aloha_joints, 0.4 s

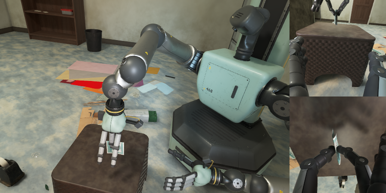R joints 119 2 -124 62 -75 40 102, 636 -61 346, 0 -1 -100, 71 71 0, 0, tips 0 -12 146, 23 88 140, 0 4 148, -23 87 141. L joints -9 54 -31 131 3 0 127, 475 83 267, 69 -72 -1, -72 -69 0, 126, tips 0 76 145, 23 -74 147, 0 -74 147, -23 -74 147. Torso joints 9. Camera 857 370 841, -53 -68 -51, -81 57 8
[-0.161, 0.940, -0.539, 2.279, 0.059, -0.007, 2.220, 1.00, 0.000, 0.076, 0.145, 0.023, -0.074, 0.147, 0.000, -0.074, 0.147, -0.023, -0.074, 0.147, 2.068, 0.028, -2.163, 1.074, -1.316, 0.700, 1.773, 0.00, 0.000, -0.012, 0.146, 0.023, 0.088, 0.140, 0.000, 0.004, 0.148, -0.023, 0.087, 0.141, 0.009]

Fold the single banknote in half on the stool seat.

[-0.161, 0.940, -0.539, 2.279, 0.059, -0.007, 2.220, 1.00, 0.000, 0.076, 0.145, 0.023, -0.074, 0.147, 0.000, -0.074, 0.147, -0.023, -0.074, 0.147, 2.063, 0.121, -2.089, 1.189, -1.254, 0.595, 1.839, 0.00, 0.000, 0.000, 0.141, 0.023, 0.087, 0.141, 0.000, -0.012, 0.139, -0.023, 0.078, 0.145, 0.009]
